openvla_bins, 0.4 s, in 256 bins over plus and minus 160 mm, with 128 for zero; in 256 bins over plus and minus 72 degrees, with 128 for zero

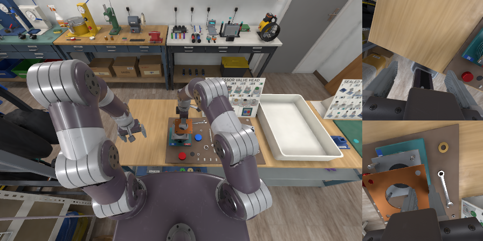R 16 -4 853, -1 57 82, 1 -82 57, 24. L -248 88 715, 0 57 82, 96 -22 15, 94. Base. Head 0 55. Camera 852, 0 -57 -82

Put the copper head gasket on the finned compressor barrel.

113 136 132 128 128 128 51 128 128 128 128 128 128 255 128 128 128 128 128
